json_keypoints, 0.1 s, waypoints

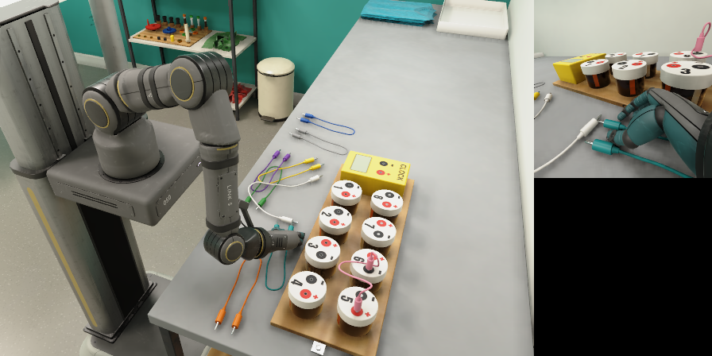R 438 46 10, -14 77 -63, 98 18 0, 12, tips 14 21 105, 13 56 105, 6 37 62. Base. Camera 653 -598 730, -30 71 -63, 92 38 -1
{"arm": {"points": [455.2, -45.6, 85.4, 422.4, 43.3, 10.0, 454.3, 49.2, 10.0], "thumb": [13.9, 21.5, 104.5], "index": [13.3, 56.5, 105.2], "middle": [5.6, 36.6, 62.2]}, "base": [0.0, 0.0, 0.000]}

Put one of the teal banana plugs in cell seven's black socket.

{"arm": {"points": [455.7, -43.5, 82.9, 423.5, 45.0, 7.1, 451.5, 50.4, 6.9], "thumb": [12.3, 25.5, 104.5], "index": [12.4, 54.2, 105.0], "middle": [5.5, 36.7, 61.3]}, "base": [0.7, 0.0, 0.000]}
